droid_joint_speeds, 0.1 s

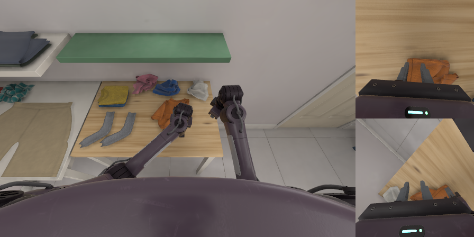R joints 5 2 -7 111 5 -100 -46, 503 -195 157, 25 0 -97, -73 66 -19, 30. L joints 18 -3 -45 79 27 -91 12, 484 -8 44, 15 9 -98, 10 99 11, 30. Torso joints 823. Base. Head 0 58. Camera 124 -1 719, 53 0 -85, 0 -100 0

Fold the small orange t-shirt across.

[0.00, 0.00, 0.00, 0.00, 0.00, 0.00, 0.00, 0.73, 0.08, -0.21, 0.13, -0.29, 0.07, 0.01, 0.14, 0.72, 0.000, 0.000, 0.000, 0.00, 0.00, 0.00]
